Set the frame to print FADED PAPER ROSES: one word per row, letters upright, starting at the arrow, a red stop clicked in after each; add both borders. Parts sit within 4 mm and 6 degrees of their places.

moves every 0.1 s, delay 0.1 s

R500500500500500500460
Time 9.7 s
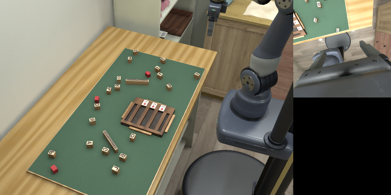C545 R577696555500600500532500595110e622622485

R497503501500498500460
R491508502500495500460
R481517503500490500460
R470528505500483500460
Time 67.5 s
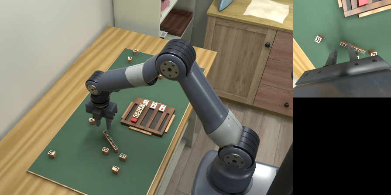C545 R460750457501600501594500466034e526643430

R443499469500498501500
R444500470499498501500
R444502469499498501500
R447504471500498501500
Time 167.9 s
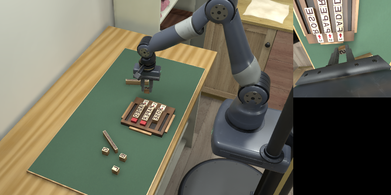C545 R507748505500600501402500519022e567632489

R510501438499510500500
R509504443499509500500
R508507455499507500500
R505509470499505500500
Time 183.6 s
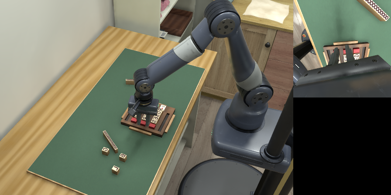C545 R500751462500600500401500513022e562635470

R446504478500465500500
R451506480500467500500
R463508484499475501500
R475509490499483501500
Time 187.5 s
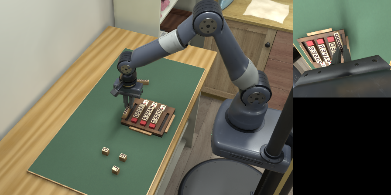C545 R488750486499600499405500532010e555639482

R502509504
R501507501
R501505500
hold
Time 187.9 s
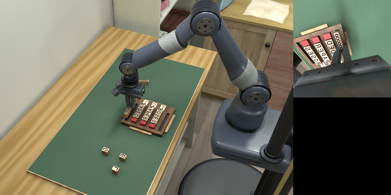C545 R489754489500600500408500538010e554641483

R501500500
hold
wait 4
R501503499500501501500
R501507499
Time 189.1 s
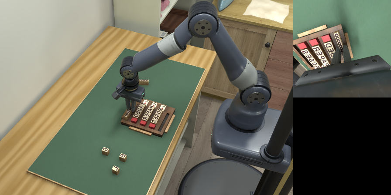C545 R489758489500600500408500539010e552642483

R501505500
hold
hold
R501502501499500500510
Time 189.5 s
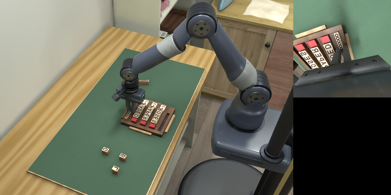C545 R489760489500600500408500539010e551643483

R501502501499500500507
R501502500500500500500
hold
R501495500
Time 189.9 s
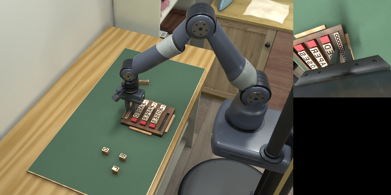C545 R489761489500600500408500539017e550643483

R501489501
R501482504500502500500
R502477509500506500500
R503479519500513500505
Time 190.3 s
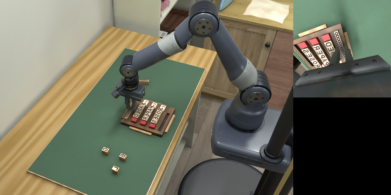C545 R490755490500600500409500541017e552642483

R505487531500522500500
R506495542500529500500
R506498549500534500500
R507499552500536500500
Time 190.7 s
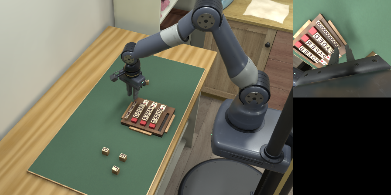C545 R491751505500600500429500570022e556640488

R507500553500537500500
R507503551500536500500
R507506549500534500500
R506508540500528500500
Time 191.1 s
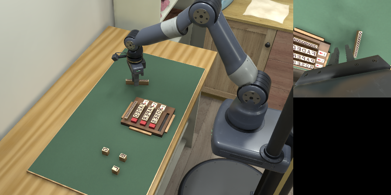C545 R493752527500600499477501597022e556642499

R504508529501521500500
R503507518501513500500
R502506508
hold
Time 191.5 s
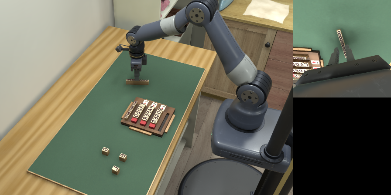C545 R495755539500600500504500600022e555646507

R500501499
hold
hold
R501499500
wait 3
R501499499
hold
hold
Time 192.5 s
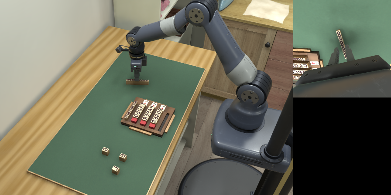C545 R494756538500600500504500600022e554646507

hold
R501505501500501500500
R501510503
R501513502
R501512501
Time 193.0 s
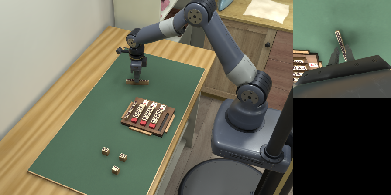C545 R494759539500600500505500600022e553648508

R501508500
hold
hold
R501499500500500501477
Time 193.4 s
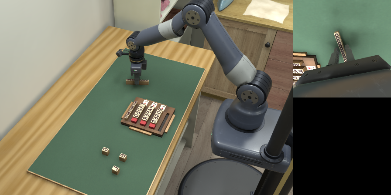C545 R494762539500600500505500600022e552649508

hold
hold
hold
hold
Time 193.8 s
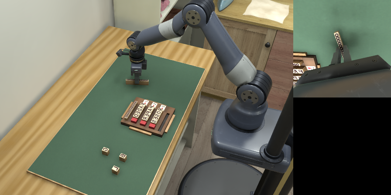C545 R494762539500600500505500600010e552649508

hold
R501494499
R501489499
R502483498500499500500
R504478495500497500500
R508476484500492500500
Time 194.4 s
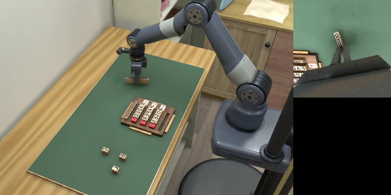C545 R495758539500600500504500600010e554647507

R514478471500485500500
R520484456500477500500
R525490445500471499500
R528495439500468499500
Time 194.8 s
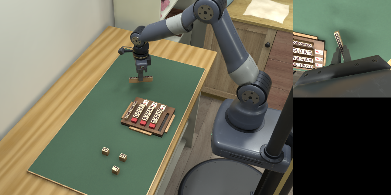C545 R500749527499600500482500598010e561638499

R529498438500466500500
R529500438499466500500
R529500438499467499500
R527502441499468500500
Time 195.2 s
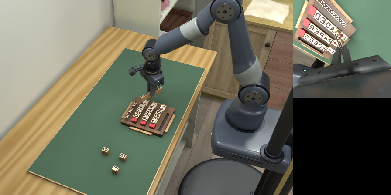C545 R513748501500600501437499578010e572630486

R524504447499471500500
R519507459499478500500
R513509472499485500500
R506510485500492500500
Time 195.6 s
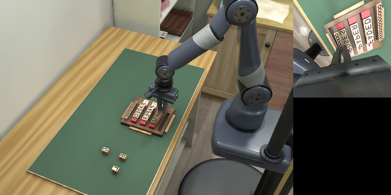C545 R523750478500600500411500545010e578627477

R502510495500497500500
R501508499
R501505501
hold
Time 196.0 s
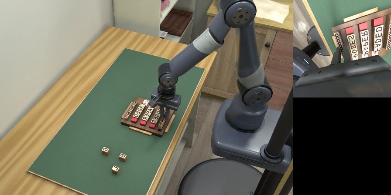C545 R525754474500600500408500538010e576628476

hold
R500500500
hold
hold
hold
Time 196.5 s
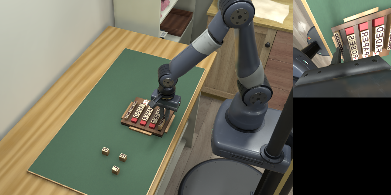C545 R525755474500600500408500538010e575628476

hold
hold
hold
hold
R500500501
hold
hold
R501499501
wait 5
R500504501
R500507501
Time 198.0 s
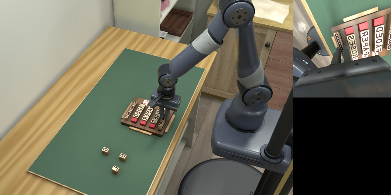C545 R525755474500600500408500539010e575628476

R501508501
R501508501
R501508501
R500508500
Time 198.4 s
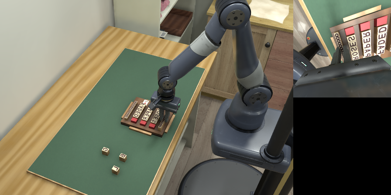C545 R525758474500600500408500539010e572629476

R500505500
hold
hold
R501503500500500500510
R501503500500500500507
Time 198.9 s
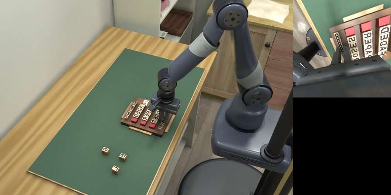C545 R525760474500600500408500539010e570630476

hold
hold
R500495501
R500489501
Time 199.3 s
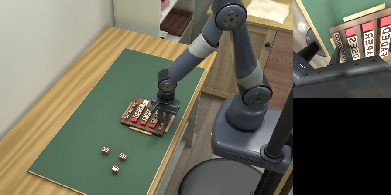C545 R525761474500600500408500538017e570630476

R500478502
R498467503
R494457507500500500540
R490449511500500500540
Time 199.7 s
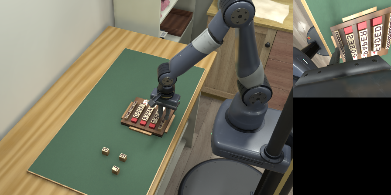C545 R524752475500600500408500539017e577627476

R487446513500500500540
R486447514500500500540
R488456512500500499540
R492470509500500499540
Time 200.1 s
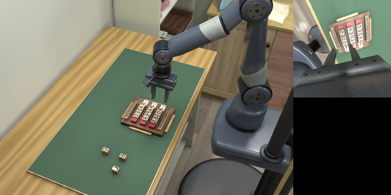C545 R519729480499600500408499538047e589624478

R496484505500500500540
R499494502500500500535
hold
hold
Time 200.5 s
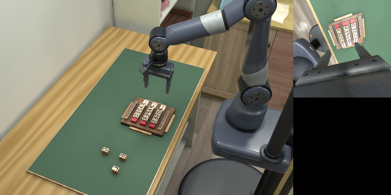C545 R516721482500600500408500538083e591623478

hold
hold
hold
hold
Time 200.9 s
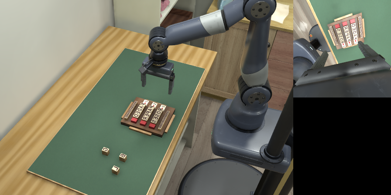C545 R516721482500600500408500538100e591623478

hold
hold
hold
hold
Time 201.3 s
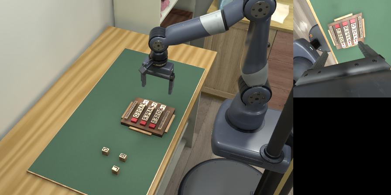C545 R516721482500600500408500538100e591623478

hold
hold
hold
hold
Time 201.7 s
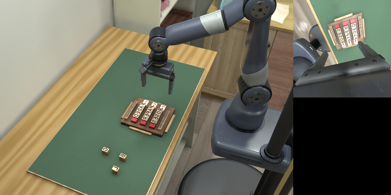C545 R516721482500600500408500538100e591623478

done
